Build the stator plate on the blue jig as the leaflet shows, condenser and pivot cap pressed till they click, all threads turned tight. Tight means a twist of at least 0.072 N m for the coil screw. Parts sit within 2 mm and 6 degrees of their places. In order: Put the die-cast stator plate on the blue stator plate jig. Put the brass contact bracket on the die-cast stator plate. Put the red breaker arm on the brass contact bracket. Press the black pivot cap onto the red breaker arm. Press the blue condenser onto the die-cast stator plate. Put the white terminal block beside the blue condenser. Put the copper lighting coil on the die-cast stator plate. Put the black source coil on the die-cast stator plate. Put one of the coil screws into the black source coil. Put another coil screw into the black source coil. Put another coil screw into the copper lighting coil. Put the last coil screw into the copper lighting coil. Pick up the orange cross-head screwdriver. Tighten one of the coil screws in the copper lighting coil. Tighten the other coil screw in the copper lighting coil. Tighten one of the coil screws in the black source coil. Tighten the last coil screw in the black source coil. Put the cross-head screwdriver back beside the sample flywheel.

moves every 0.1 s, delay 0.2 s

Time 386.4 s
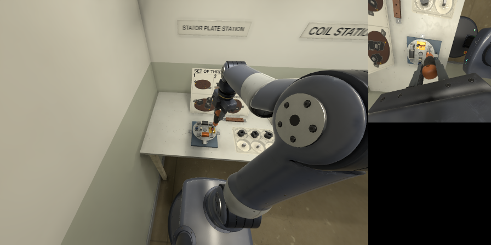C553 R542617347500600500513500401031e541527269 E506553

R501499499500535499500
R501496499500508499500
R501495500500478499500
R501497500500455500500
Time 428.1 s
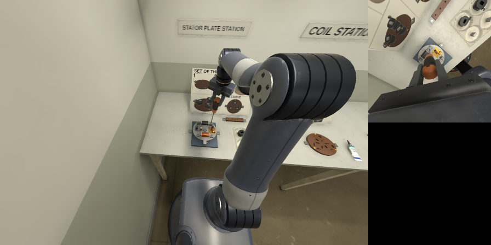C553 R544616369501600500591500458031e542532289 E506553

R501500499500441500500
R500499499500442500500
R500499499500443500500
R500499500500441501500
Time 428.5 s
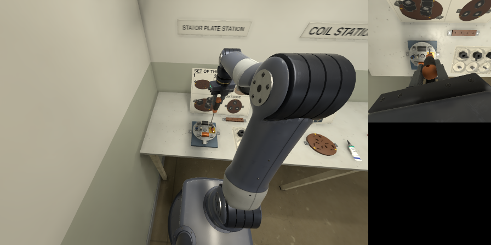C553 R544616369500600500590499543031e542532289 E506553

R500500500500441501500
R501499499501441500500
R501499499501442500500
R500499499500442500500
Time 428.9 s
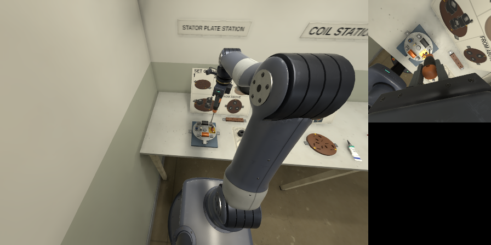C553 R544616369500600500514500599031e542532289 E506553

R500500500500442500500
R500499499500442501500
R500499499500441501500
R501500499501445501500
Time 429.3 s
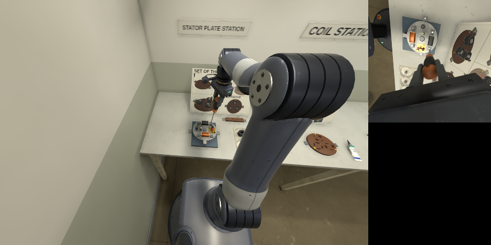C553 R544616369500600500442500581031e542532289 E506553

R501503499501465500500
R501505499500492500500
R500504500500522500500
R500503500500547500500
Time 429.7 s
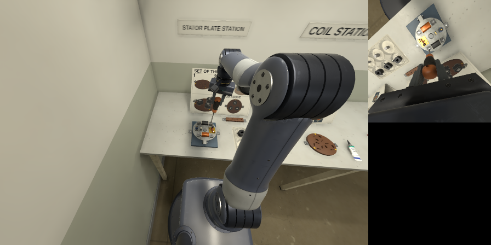C553 R544616369500600500406500533031e542532289 E506553

R500502500500557500500
R500502500500558500500
R500502500500559500500
R501502499501561500500
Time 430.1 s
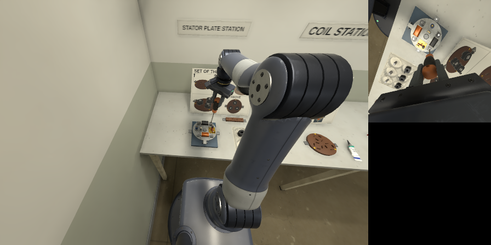C553 R544617369500600500445500583031e542532290 E506553

R501502499501561500500
R501502500500560500500
R500502501500559499500
R500502500500560499500
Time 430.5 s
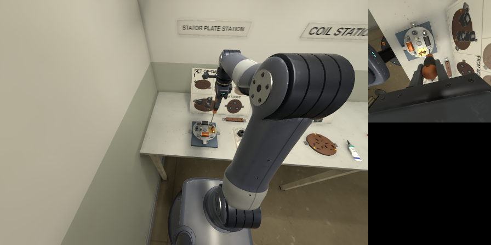C553 R544617369500600500530500595031e542532289 E506553

R501502500501561499500
R501502500501560500500
R501502500501559499500
R501502500501558499500
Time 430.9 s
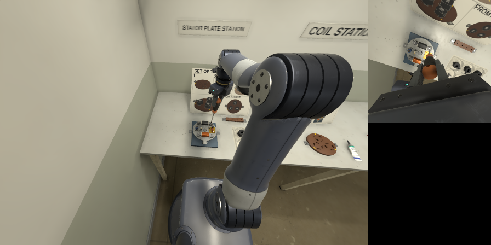C553 R544617369500600500596500527031e542532289 E506553

R501502500501553499500
R501502500501542499500
R501502500501531499500
R501502500501520499500
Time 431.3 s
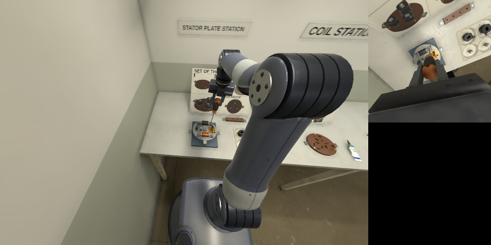C553 R543617369500600500592500460031e542532289 E506553

R501502500501510500500
hold
hold
R501502500500521499500
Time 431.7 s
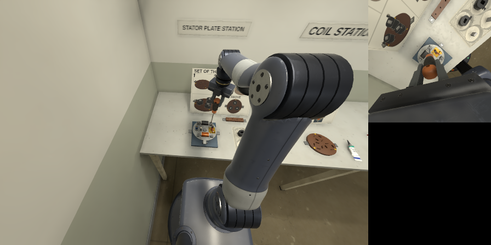C553 R543617369500600500580500440031e542532289 E506553

R501502500500540499500
R501502500500547499500
R501502499500545499500
R501502499500534499500
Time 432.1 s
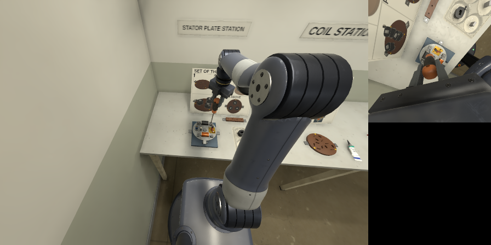C553 R543617369500600499553500415031e542532290 E506553

R501502499500521499500
R501502499500512499500
hold
hold
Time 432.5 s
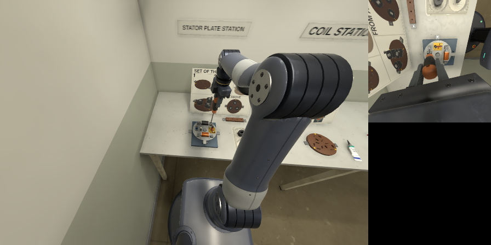C553 R543617369500600500515500401031e542532289 E506553

R501502499500496500500
R501502499500491500500
R501501499500492500500
R501499500
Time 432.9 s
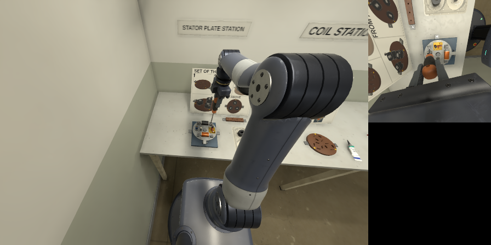C553 R543617369500600500520500402031e542532289 E506553

R501497500
R501495499
R501494499
R500493499
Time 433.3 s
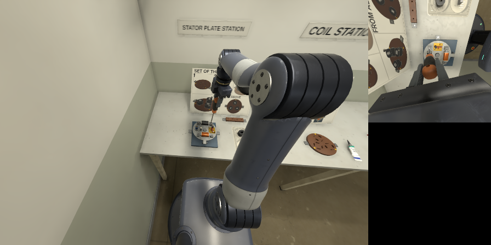C553 R544616369500600499523499403031e542532289 E506553

R500492500500496500500
R499490500500490500500
R497491500500479500500
R495493500501468500500
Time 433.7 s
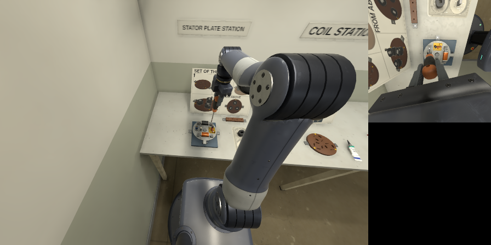C553 R543613369500600499528499404031e542531288 E506553

R494496500501458500500
R493498500500450500500
R493500500500448501500
R493500500500448501500
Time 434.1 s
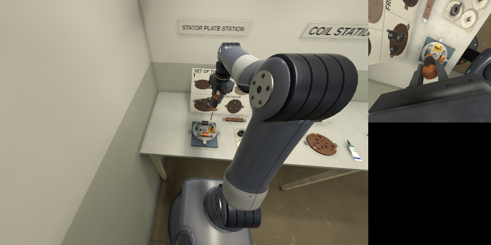C553 R541611369501600500573500431031e541531288 E506553

R493500500500447500500
R492500500500447500500
R492500500500446501500
R493499500500447501500
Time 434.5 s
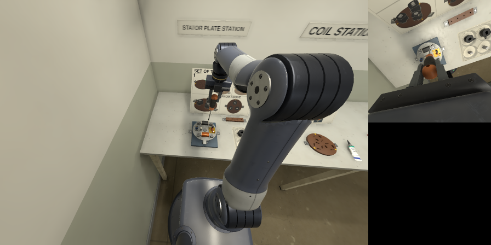C553 R537611370500600500599499513031e540531288 E506553

R493499501500448500500
R493500501501447500500
R492500500500446501500
R493500499500447501500
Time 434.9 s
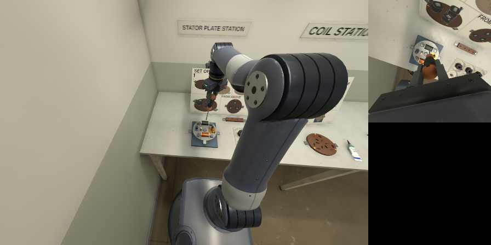C553 R534611370500600500568500573031e539532289 E506553

R493500500501447500500
R493500500501447500500
R493500500500448500500
R492500500500446500500
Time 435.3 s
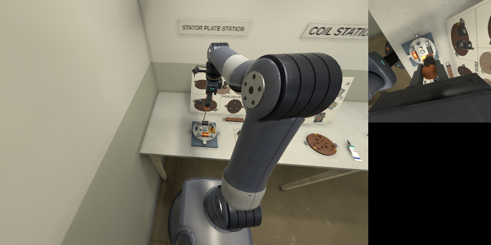C553 R530612371500600501485499599031e538532289 E506553

R492500501500447501500
R493500500500448501500
R494500500500452501500
R495499500501460500500
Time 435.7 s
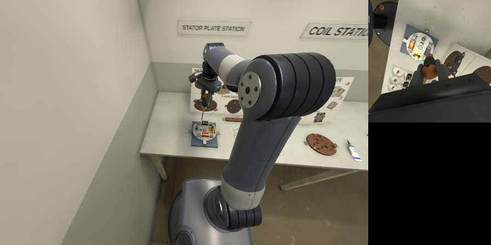C553 R527612371500600500419500558031e537532290 E506553

R497499500501471500500
R498499499500482500500
hold
R500499499500498500500
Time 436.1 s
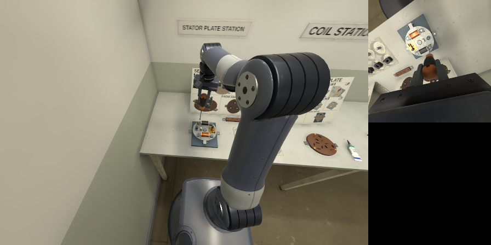C553 R525612371500600500402500519031e536532291 E506553

R501499499
hold
hold
hold
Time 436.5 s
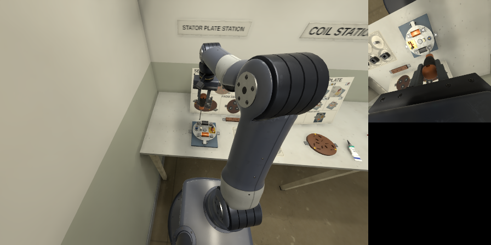C553 R525612371500600500401500515031e536533291 E506553

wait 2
R501500499
R500501499
R500502499
R500503499
R500505499
R500506498
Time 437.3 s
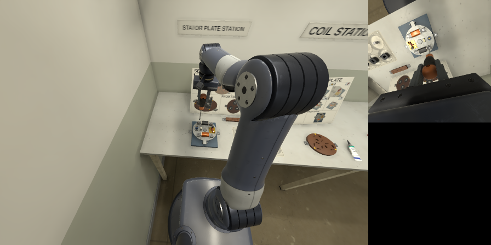C553 R525613371500600500401500515031e536533291 E506553

R500506498
R500504498
R500503499
R501502499
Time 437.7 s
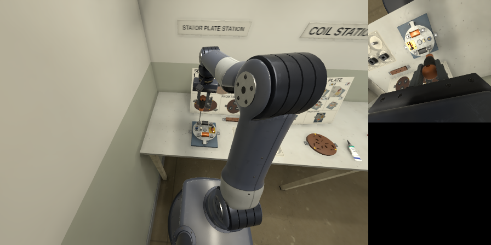C553 R524616371500600500401500515031e536533291 E506553

hold
hold
R501502500500524500500
R501503500500548500500
R501503500500557500500
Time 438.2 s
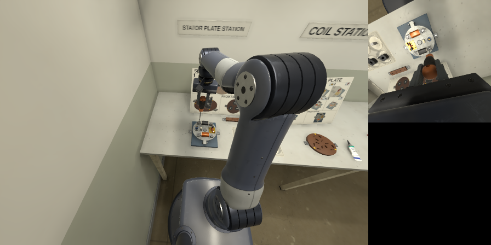C553 R524616371500600500402500519031e536533291 E506553

R501503499500559500500
R501503499500560500500
R501503499500559500500
R501503500500559500500
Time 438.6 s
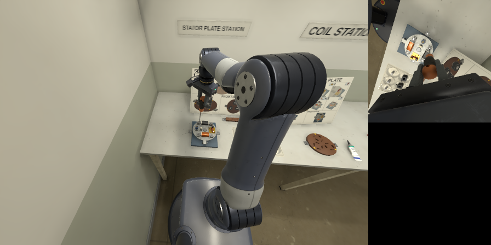C553 R525616371500600500459500591031e536533291 E506553

R500503500500559500500
R500503500500559499500
R500503500500559499500
R501503499501559500500
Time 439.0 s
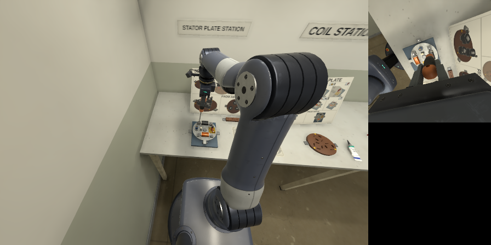C553 R525616371500600500544500590031e536533291 E506553

R501503499501559500500
R501503500500559500500
R501503500500558499500
R501503500500559499500
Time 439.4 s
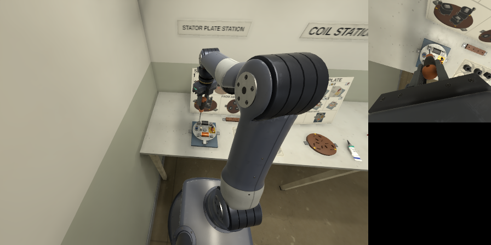C553 R525616371500600500594500534031e536533291 E506553

R501503500500559499500
R501503500500559499500
R501503499500560499500
R501503499500560499500
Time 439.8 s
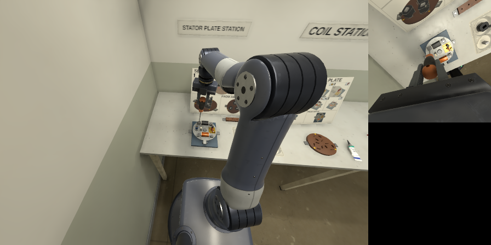C553 R524616371500600500587500451031e536533291 E506553

R501503500500558499500
R501503500500560499500
R501502500500555499500
R501500499500535499500
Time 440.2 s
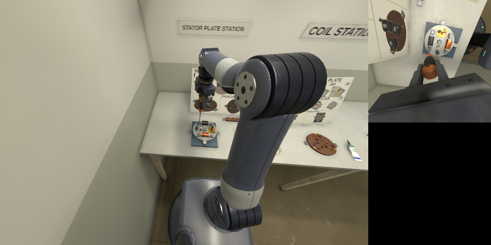C553 R524616371500600500517500402031e536533291 E506553

R501497499500509500500
R501496499500478500500
R501497499500455500500
R500499499500444500500
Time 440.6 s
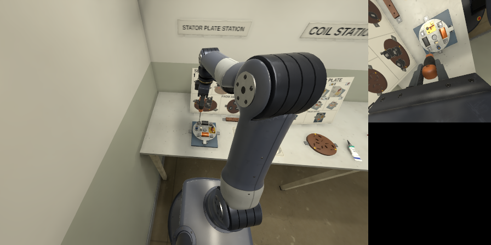C553 R524616371500600500482500402031e536533291 E506553

R501499499500442501500
R501499499500441501500
R501499499500442501500
R501499499500441500500
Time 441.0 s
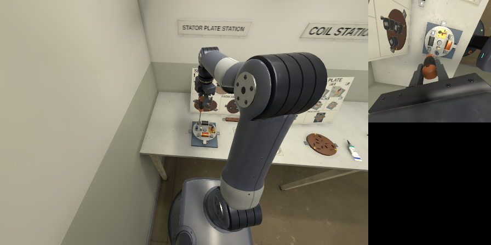C553 R525615371500600500560500420031e536533291 E506553

R501499499500442500500
R501499499500441501500
R501499499500441501500
R501499500501441501500
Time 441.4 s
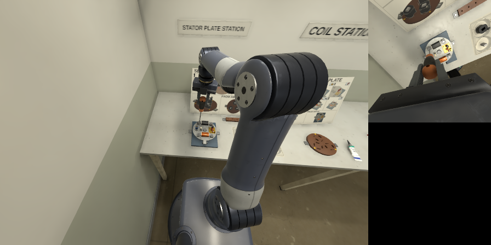C553 R525615370501600500600499495031e536533291 E506553

R501499500501441500500
R501499500500442500500
R501500499500441500500
R501500499500441501500
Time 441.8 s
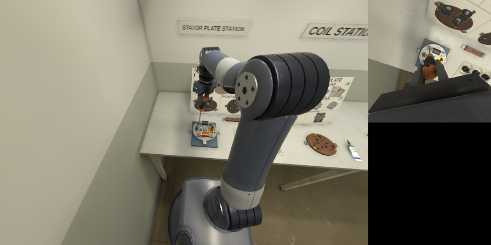C553 R525615371500600500568500574031e536533291 E506553

R500499499500441501500
R500499500501442500500
R500499500501441500500
R501499499500442500500
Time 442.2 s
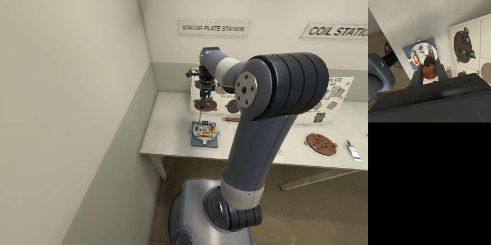C553 R525615371500600500487500599031e536533291 E506553

R501499499500442501500
R500499499500441501500
R500500500500445501500
R501503500500466500500
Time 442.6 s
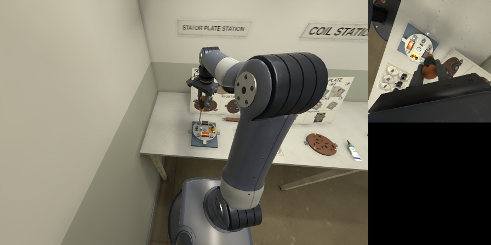C553 R525615371499600500415500553031e536533291 E506553

R501505499500491500500
R501504499501522500500
R501503499501545500500
R501503499500555500500
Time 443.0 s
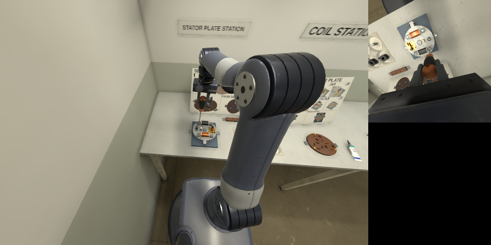C553 R525616371500600500402500521031e536533291 E506553

R500503500500557500500
R500503500500558500500
R500503500500558500500
R501503500500559500500
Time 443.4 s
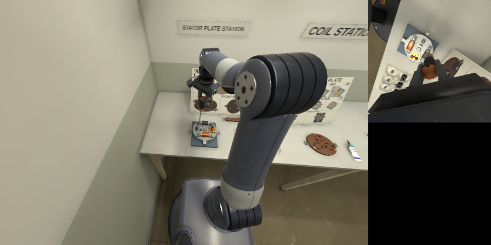C553 R525616371500600500447500585031e536533291 E506553

R501503499501559500500
R501503499501559500500
R500503500500558499500
R500503500500557499500
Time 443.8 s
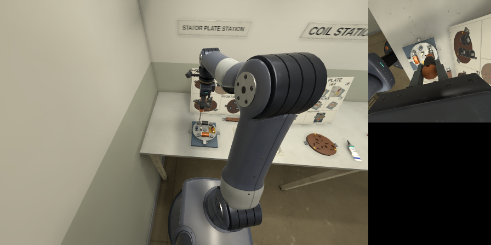C553 R525616371500600500530500595031e536533291 E506553

R501503500500559499500
R501503500501558500500
R501503500501558499500
R501503500500559499500
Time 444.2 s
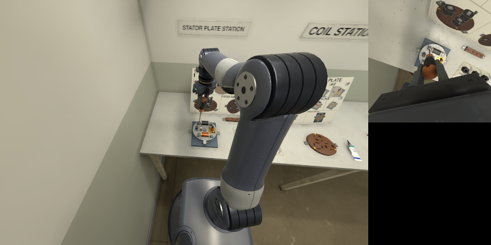C553 R525616371500600500591500541031e536533291 E506553

R501503500500558499500
R501503499501557499500
R501503499501557499500
R501503500500558499500
